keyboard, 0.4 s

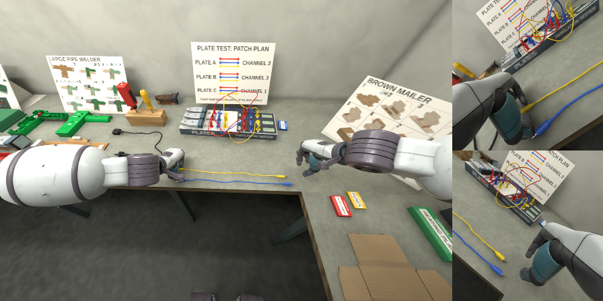R 299 495 320, 1 100 -4, -12 4 99, 15, tips 21 33 153, 23 82 155, 8 55 93. L -206 573 354, -4 100 7, -9 7 -99, 10, tips 24 -36 132, 26 -80 135, 9 -54 93. Base. Camera 1352, 0 78 63, 100 0 0

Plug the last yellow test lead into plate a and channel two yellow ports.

R> x1 L> x7 thumb 0 -2 0 index 1 6 0
